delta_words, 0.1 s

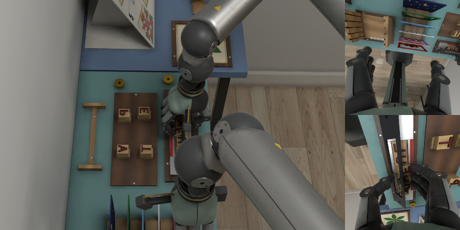R 82 1167 740, -6 100 -1, -100 -6 -1, 34, tips 0 -27 145, 23 25 147, 0 25 147, -23 25 147. L 77 964 397, 0 100 0, -9 0 100, 126, tips 0 76 145, 23 -74 147, 0 -74 147, -23 -74 147. Base. Camera 1214, 4 84 55, 100 -5 0

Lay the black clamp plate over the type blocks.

R right 0 tipleft 1 open 1t500501500i500499500m500500500r500499500 L tipaway 0
